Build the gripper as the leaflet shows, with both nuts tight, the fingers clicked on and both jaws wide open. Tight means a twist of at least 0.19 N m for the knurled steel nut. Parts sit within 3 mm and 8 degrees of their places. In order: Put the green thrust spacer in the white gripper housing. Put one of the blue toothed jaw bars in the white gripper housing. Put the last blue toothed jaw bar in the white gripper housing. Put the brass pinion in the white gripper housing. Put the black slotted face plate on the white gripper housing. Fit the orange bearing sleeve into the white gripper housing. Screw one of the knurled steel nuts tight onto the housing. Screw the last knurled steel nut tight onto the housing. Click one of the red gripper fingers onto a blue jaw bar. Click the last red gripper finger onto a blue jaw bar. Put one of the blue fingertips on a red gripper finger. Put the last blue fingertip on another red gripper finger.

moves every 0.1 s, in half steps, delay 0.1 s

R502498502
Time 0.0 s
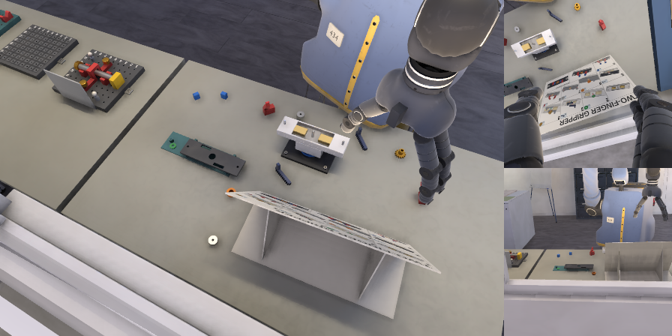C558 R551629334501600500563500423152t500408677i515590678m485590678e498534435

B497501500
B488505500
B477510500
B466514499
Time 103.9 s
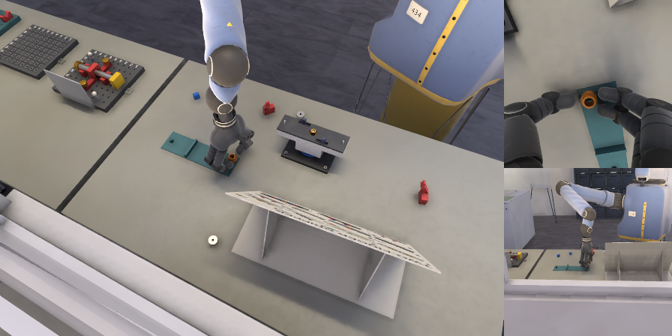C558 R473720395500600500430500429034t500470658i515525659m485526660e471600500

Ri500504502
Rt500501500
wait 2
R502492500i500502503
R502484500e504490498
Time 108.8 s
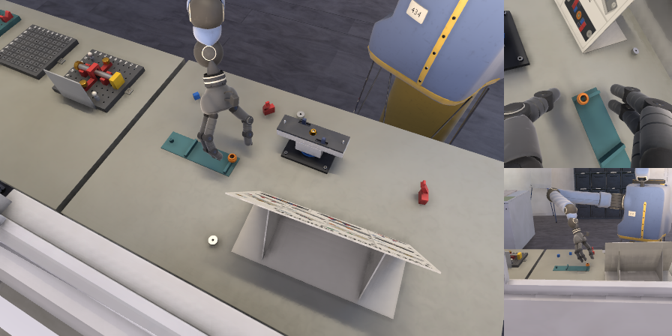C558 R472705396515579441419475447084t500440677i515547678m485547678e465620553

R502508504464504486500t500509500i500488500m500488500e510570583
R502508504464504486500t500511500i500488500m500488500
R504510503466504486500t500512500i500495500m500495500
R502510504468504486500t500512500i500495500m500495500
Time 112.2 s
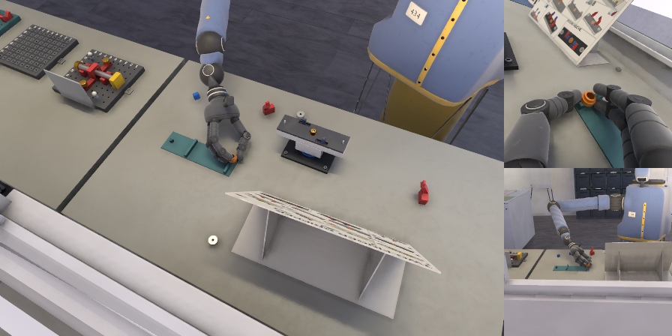C558 R473717397523537410412468465020t500477677i515517678m485522679e469651579

Ri500495500
Ri500495500
Ri500495500m500500501
Ri500495500
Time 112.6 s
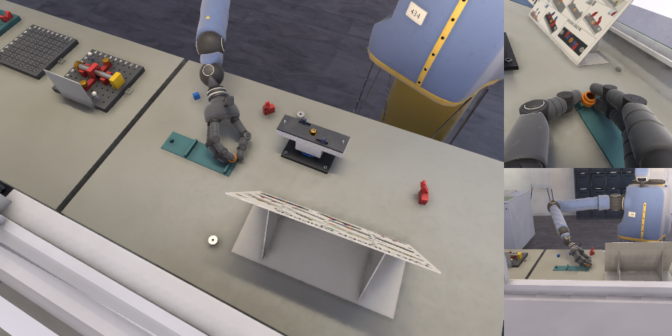C558 R473717397523537410412468465017t500477676i515511678m485523678e469651579

Rt500502499i500499499m500498499
Rt500505498i500498498m500496498
Rt500507498i500497498m500494498
Rt500507498
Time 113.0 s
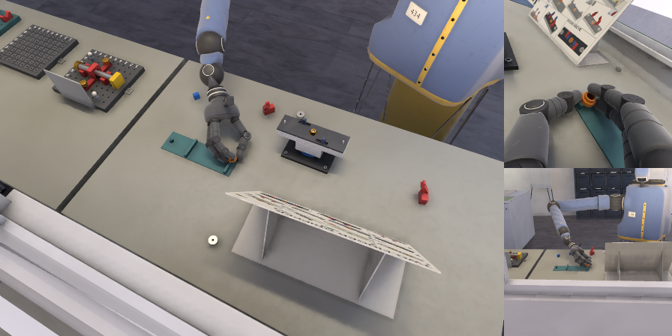C558 R473717397523537410412468465014t500479676i515508677m485522678e469651579

Rm500494498
Rm500493498
Ri500499500m500492498
hold
R504492500
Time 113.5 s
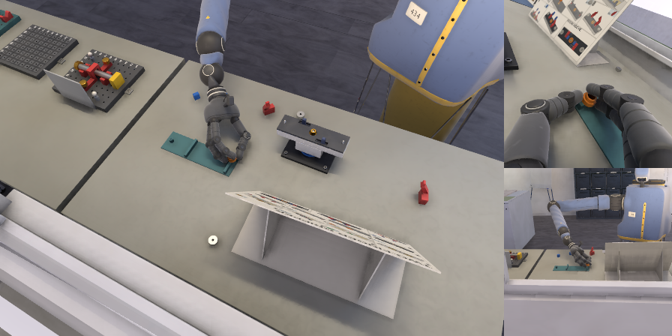C558 R473717397523537410412468465012t500480675i515506676m485522678e469651579

R504482500
R502474502506496503500
R501470506519488508500
R501474510529482511500
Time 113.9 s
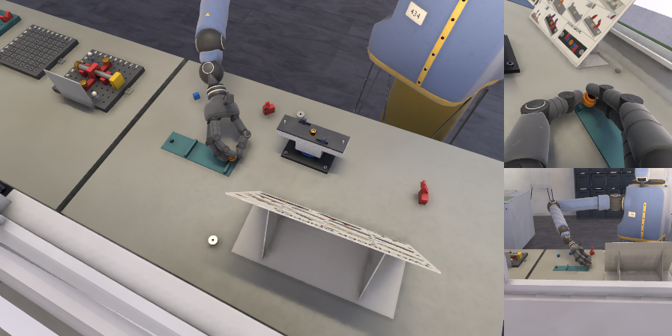C558 R473714397523539411413468463011t500480676i515505676m485522678e469649579

R504484514533480510500
R504490516536482512500e488432449
R502492518536482514500
R504492518534480516500
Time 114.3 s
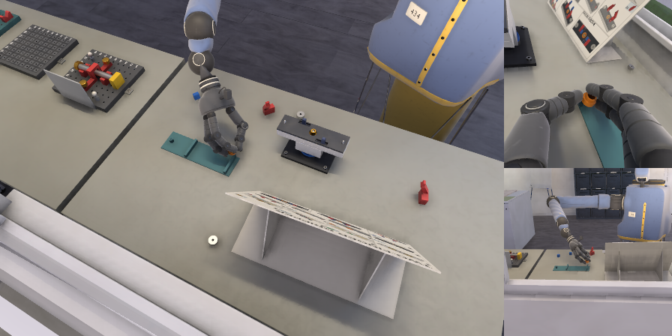C558 R473711401531562428423472443011t500480676i515505676m485522678e467633569

R506494519534480518500
R506494519534480518500
R506494519532480518500e499426424
R504496520533480520500
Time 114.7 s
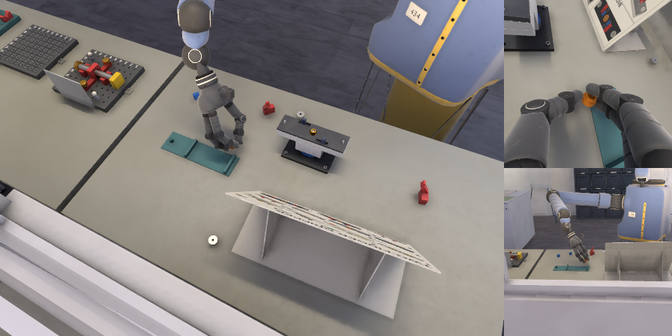C558 R473711405532578446434478428011t500480676i515505676m485522678e466623560

R504494520533482522500
R507496521531482522500
R509500523531480524500
R509504523529480525500e512440420
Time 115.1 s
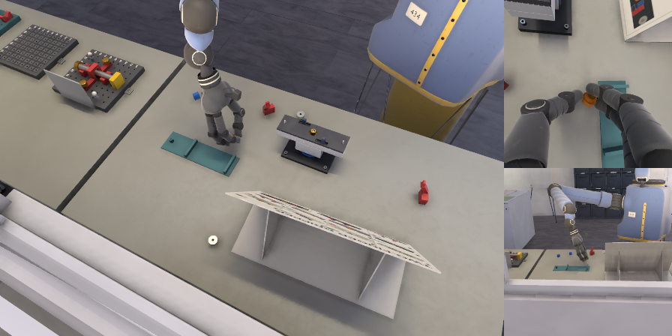C558 R474711411523593472449487415011t500480676i515505676m485522678e467605541

R509504521527480527500e517440421
R509504523527480527500e519444423
R509506525527482527500
R509506525523482527500
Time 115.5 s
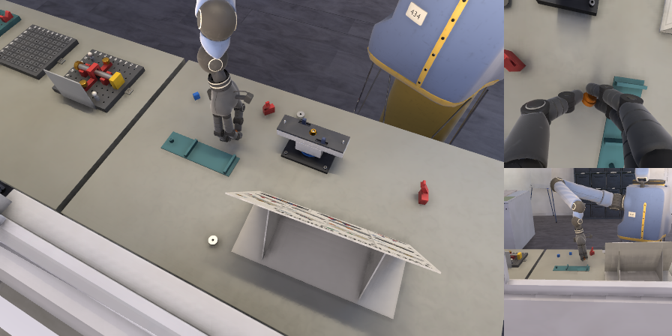C558 R475713416510599490463495407011t500480676i515505676m485522678e470596530

R509508525521482526500
R507508523519486522500
R506508519514490518500
R506508513510492513500
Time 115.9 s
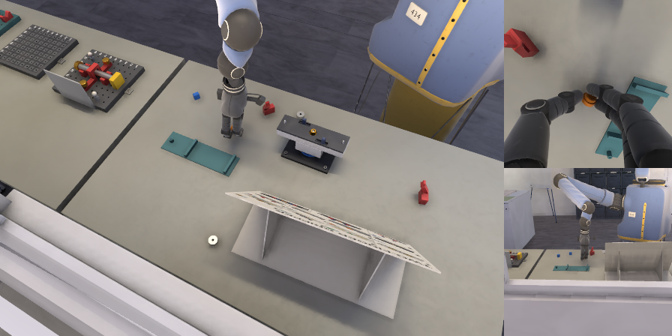C558 R476715422492600506475503403011t500480676i515505676m485522678e474588518

R503506510505496507500
R503504506
R504502502
hold
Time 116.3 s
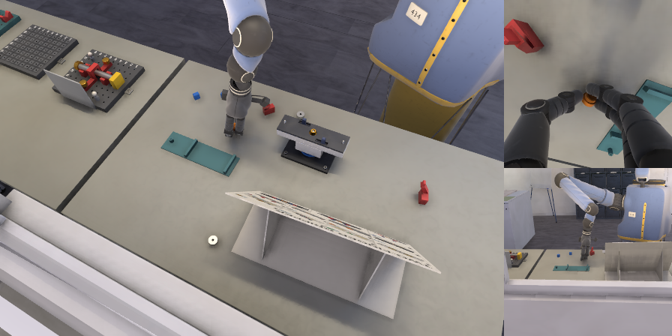C558 R476717424486599509478506403011t500480676i515505676m485522678e474587515

hold
hold
hold
R502502500
R502506500e498504496
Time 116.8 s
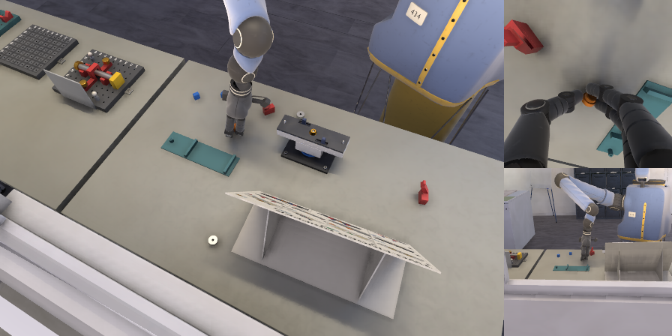C558 R476717424486599509478506403011t500480676i515505676m485522678e474587514

R502508500e498504496
R502506500
hold
hold
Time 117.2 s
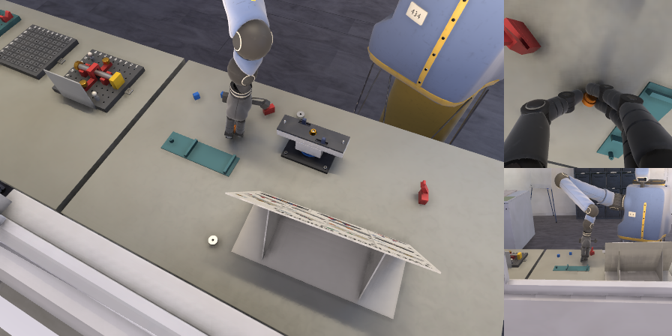C558 R476719424486599509478506403011t500480676i515505676m485522678e474588514

R504502500
R506502499
R506500497
R506500497
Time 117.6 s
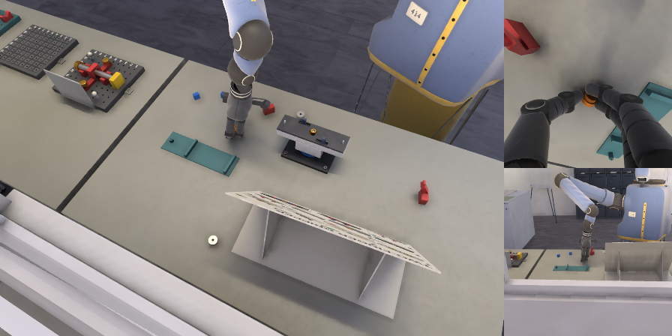C558 R476719424486599509478506403011t500480676i515504675m485522678e474588513

R506500497
R506500497
hold
hold
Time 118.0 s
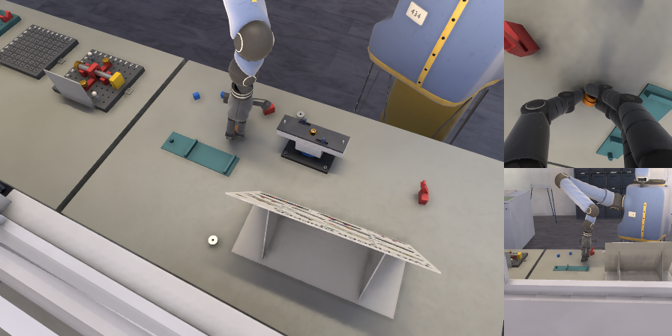C558 R476719423486599509478506403010t500480676i515503675m485522678e474588513

R504500500m500491497
hold
hold
Rt500503500i500501501m500496499
Rt500501500i500500501m500500501
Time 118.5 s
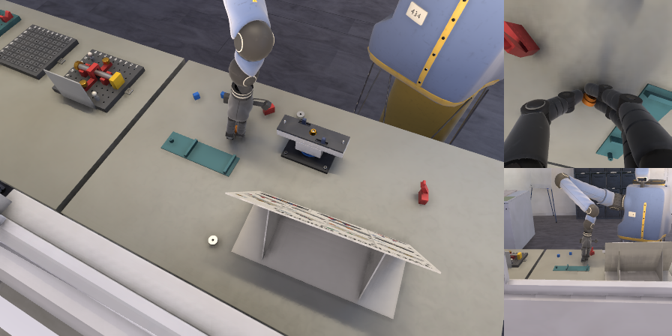C558 R477719423486599509478506403010t500480676i515503675m485522678e474588513

Rt500499500i500502500m500502500
Rt500497499i500504500m500503500
Rt500496499i500505500m500504499
Rt500491500i500516502m500509500
